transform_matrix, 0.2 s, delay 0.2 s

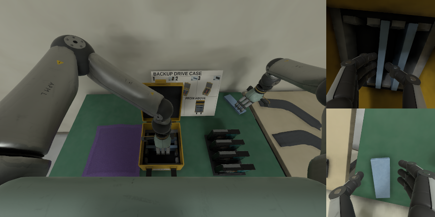R 595 -548 866, 0 -1 -100, -39 92 -1, 81, tips 0 -50 145, 23 49 146, 0 49 147, -23 49 147. L 323 -1 869, -6 -2 -100, 100 3 -6, 19, tips 0 19 144, 23 -17 145, 0 -17 145, -23 -18 146. Base. Head 0 55. Camera 128 -3 1505, 57 0 -82, 0 -100 0
right matrix: -0.920 -0.393 0.004 0.595 -0.393 0.920 -0.006 -0.548 -0.001 -0.008 -1.000 0.866; gripper: 0.081; thumb: 0.000 -0.050 0.145; index: 0.023 0.049 0.146; middle: 0.000 0.049 0.147; ring: -0.023 0.049 0.147
left matrix: -0.028 0.998 -0.064 0.323 0.999 0.027 -0.018 -0.001 -0.016 -0.064 -0.998 0.869; gripper: 0.019; thumb: 0.000 0.019 0.144; index: 0.023 -0.017 0.145; middle: 0.000 -0.017 0.145; ring: -0.023 -0.018 0.146
base: 0.000 0.000 0.000
head: 0.001 0.960

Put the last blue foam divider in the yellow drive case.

right matrix: -0.920 -0.393 0.005 0.595 -0.393 0.920 -0.006 -0.548 -0.002 -0.008 -1.000 0.866; gripper: 0.082
left matrix: -0.029 0.997 -0.065 0.323 0.999 0.028 -0.018 -0.002 -0.016 -0.066 -0.998 0.928; gripper: 0.022; thumb: 0.000 0.021 0.145; index: 0.023 -0.019 0.146; middle: 0.000 -0.019 0.146
